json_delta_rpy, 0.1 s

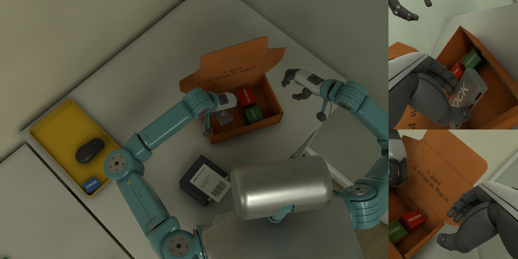R 539 -220 954, 24 24 -94, 87 38 32, 34, tips 16 23 124, 21 71 126, 4 72 125. L 564 -1 877, 24 5 -97, -20 98 0, 39, tips 15 -17 124, 21 -72 126, 4 -69 125. Base. Camera -43 236 2180, 39 -9 -92, -25 -97 -1

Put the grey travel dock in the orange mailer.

{"left": {"position": {"x": 4.3, "y": -5.8, "z": -19.8}, "rotation": {"roll": 0.2, "pitch": -0.3, "yaw": -1.9}, "grip": 0.25}}
